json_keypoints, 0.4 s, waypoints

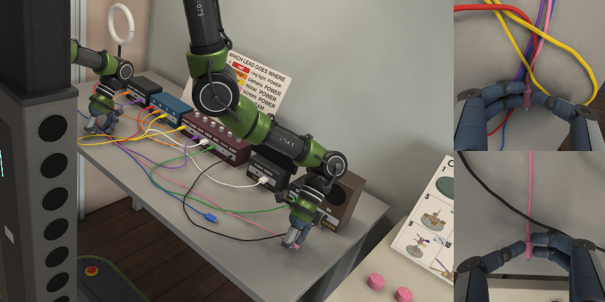R 307 -528 20, 0 0 -100, 99 14 0, 6, tips 0 -13 128, 12 10 130, -12 11 130. L 227 215 0, 1 1 -100, -98 -17 -2, 6, tips 0 9 127, 12 -14 128, -12 -14 129. Base. Camera -494 -842 742, 70 51 -50, 66 -73 18
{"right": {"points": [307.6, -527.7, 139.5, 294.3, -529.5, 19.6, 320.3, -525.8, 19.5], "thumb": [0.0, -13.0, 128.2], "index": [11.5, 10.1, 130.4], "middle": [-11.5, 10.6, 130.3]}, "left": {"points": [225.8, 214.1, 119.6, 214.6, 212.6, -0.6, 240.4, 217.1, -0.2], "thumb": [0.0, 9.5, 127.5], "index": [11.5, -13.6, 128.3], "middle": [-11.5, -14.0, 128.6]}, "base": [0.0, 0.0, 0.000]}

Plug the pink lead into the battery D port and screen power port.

{"right": {"points": [307.7, -527.5, 139.8, 297.4, -528.8, 19.8, 317.2, -526.0, 19.8], "thumb": [0.0, -10.7, 127.0], "index": [11.5, 6.5, 128.3], "middle": [-11.5, 8.4, 129.1]}, "left": {"points": [222.8, 214.4, 118.5, 213.3, 213.1, -1.5, 233.0, 216.6, -1.4], "thumb": [0.0, 8.2, 126.8], "index": [11.5, -11.8, 128.9], "middle": [-11.5, -10.8, 129.3]}, "base": [0.0, -0.1, 0.000]}
